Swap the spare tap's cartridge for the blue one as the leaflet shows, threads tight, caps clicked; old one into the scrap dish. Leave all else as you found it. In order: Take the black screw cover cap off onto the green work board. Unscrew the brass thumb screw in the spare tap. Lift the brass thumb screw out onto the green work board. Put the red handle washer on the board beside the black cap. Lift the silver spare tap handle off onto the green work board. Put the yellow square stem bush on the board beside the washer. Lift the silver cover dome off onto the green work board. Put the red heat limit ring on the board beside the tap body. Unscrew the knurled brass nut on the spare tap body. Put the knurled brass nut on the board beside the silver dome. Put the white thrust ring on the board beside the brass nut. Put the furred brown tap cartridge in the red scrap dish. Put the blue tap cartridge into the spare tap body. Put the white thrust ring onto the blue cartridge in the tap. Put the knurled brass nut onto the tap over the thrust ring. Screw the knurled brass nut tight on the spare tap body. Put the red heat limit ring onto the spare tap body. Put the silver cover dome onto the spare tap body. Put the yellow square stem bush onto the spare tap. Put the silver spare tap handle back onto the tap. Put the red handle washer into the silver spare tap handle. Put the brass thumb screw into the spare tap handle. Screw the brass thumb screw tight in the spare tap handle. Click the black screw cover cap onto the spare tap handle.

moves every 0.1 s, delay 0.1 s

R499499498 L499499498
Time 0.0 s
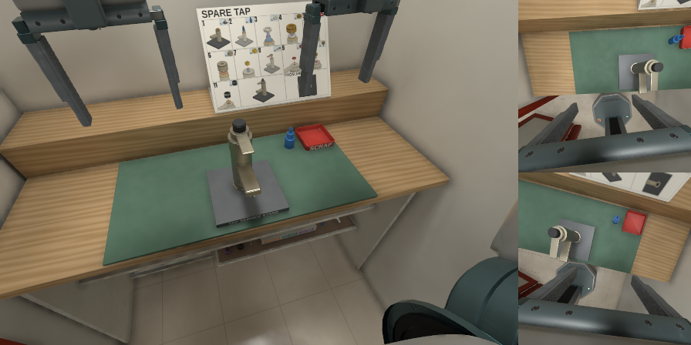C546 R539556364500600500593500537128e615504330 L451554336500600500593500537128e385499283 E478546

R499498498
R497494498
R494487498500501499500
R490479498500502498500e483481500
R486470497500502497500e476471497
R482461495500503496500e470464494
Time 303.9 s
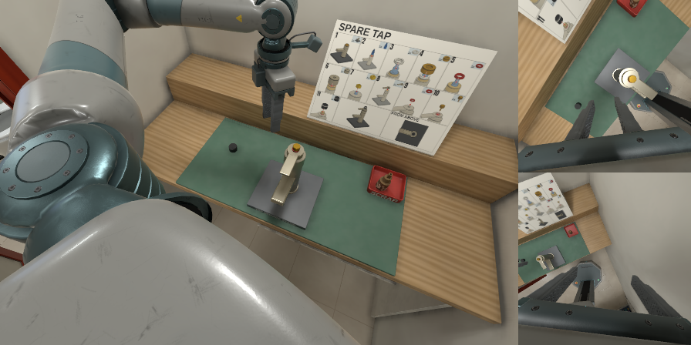C556 R606489274512599493554488417128e591452198 L506619372501600499540499408047e419550375 E544556

L460543534501477501500
L461546532501477501500
L462549531501476500500
L464551529501476500500
L466553527501476500500
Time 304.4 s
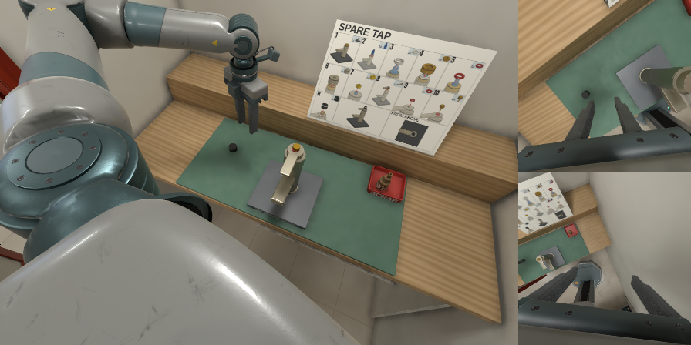C556 R606489273512599493554488417128e591452198 L491636385500600499566500425047e408554370 E544556

L470555524501477500500
L474556521501477500500e499509499
L480553516501480500500
L486546512501485500500
L492536506501491500500
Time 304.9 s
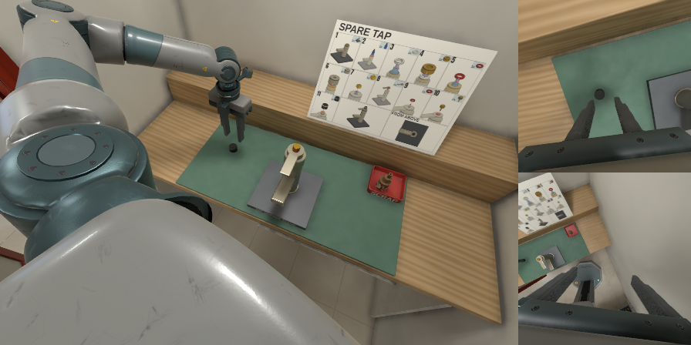C556 R606489273512599493554488417128e591452198 L479659395500600499587500451047e406558368 E544556

L496526502
L498515500
hold
hold
hold
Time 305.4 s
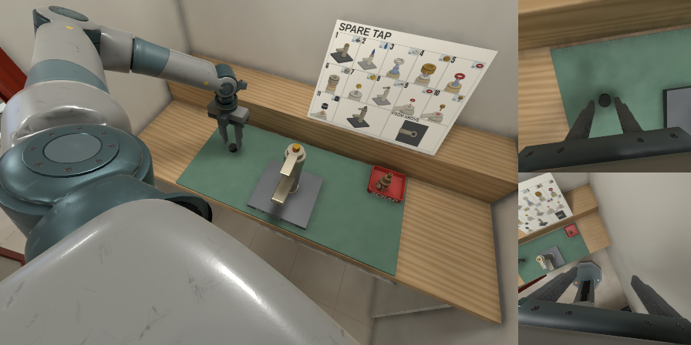C556 R606489273512599493554488417128e591452198 L476670397500600500591500458047e408561369 E544556

hold
L500506499
L500513499
L500517498
L500515498
L500509499
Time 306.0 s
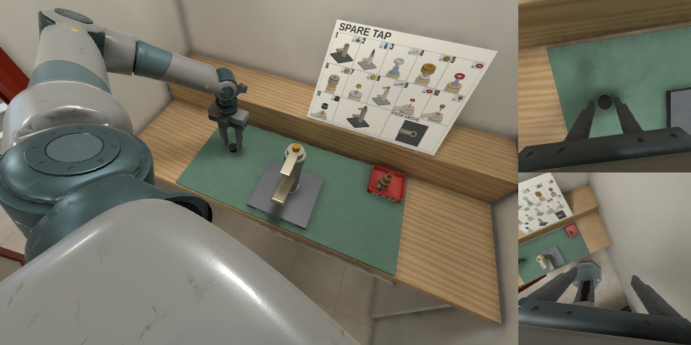C556 R606489273512599493554488417128e591452198 L476674397500600500591500458047e409562369 E544556

hold
L500500499
L500499498500500500476
hold
hold
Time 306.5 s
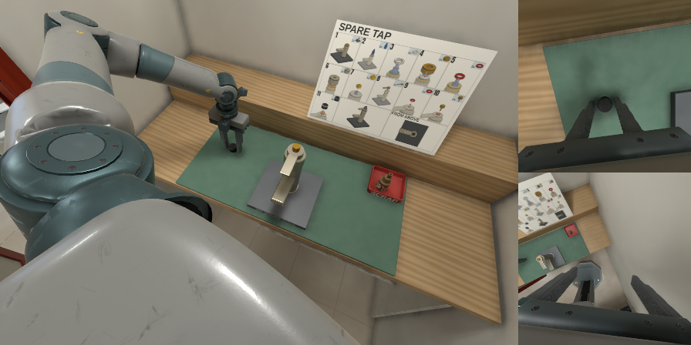C556 R606489273512599493554488417128e591452198 L476677397500600500591500458038e410563370 E544556

hold
hold
L500498499
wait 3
L500488499
L501476498
L506458494
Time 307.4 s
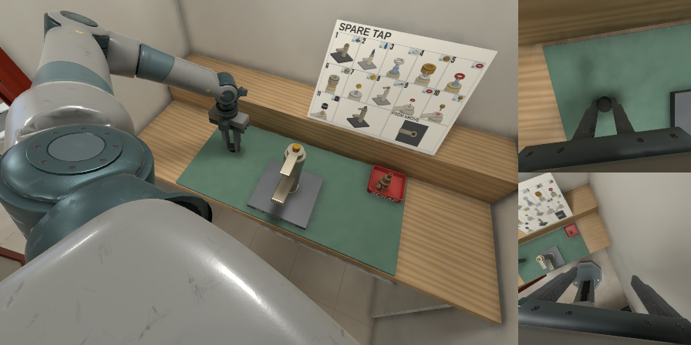C556 R606489273512599493554488417128e591452198 L476676397500600500591500458031e410563370 E544556

L511445488
L519437482
L524436477500500500500
L530439472e506486505
L533442469
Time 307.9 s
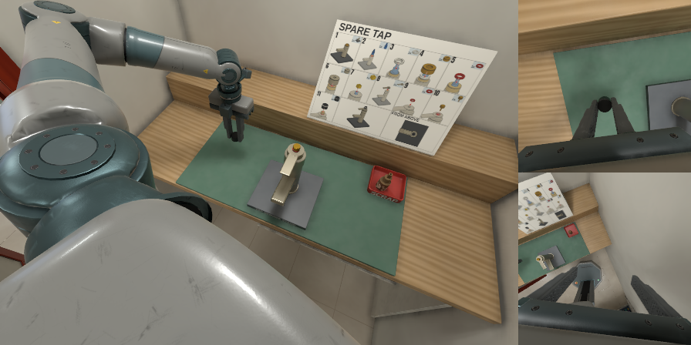C556 R606489273512599493554488417128e591452198 L482655393500600501591500458031e406558368 E544556

L537445466
L539447465
L540450463
L542453461
L544456460e543488520
